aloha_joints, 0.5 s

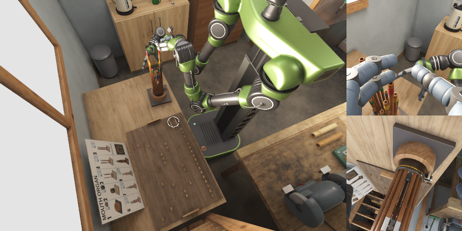R joints 49 10 109 74 -98 153, 463 -377 937, 18 66 -73, -90 -18 -39, 126, tips 0 -76 146, 12 74 146, -12 74 147. L joints -44 37 130 50 -100 96, 414 -244 1259, 54 -73 -43, -80 -59 0, 19, tips 0 18 145, 12 -17 147, -12 -18 147. Torso joints 567. Base. Camera 559 502 1911, -12 -43 -90, -96 28 0
[-0.766, 0.643, 2.262, 0.867, -1.754, 1.669, 0.15, 0.000, 0.018, 0.145, 0.012, -0.017, 0.147, -0.012, -0.018, 0.147, 0.848, 0.168, 1.899, 1.283, -1.710, 2.679, 1.00, 0.000, -0.076, 0.146, 0.012, 0.074, 0.146, -0.012, 0.074, 0.147, 0.567, 0.000, 0.000, 0.000]

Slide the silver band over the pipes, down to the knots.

[-0.724, 0.612, 2.332, 0.925, -1.794, 1.696, 0.56, 0.000, 0.048, 0.145, 0.012, -0.047, 0.147, -0.012, -0.047, 0.147, 0.848, 0.168, 1.898, 1.282, -1.710, 2.678, 1.00, 0.000, -0.075, 0.146, 0.012, 0.074, 0.146, -0.012, 0.074, 0.146, 0.567, 0.000, 0.000, 0.000]
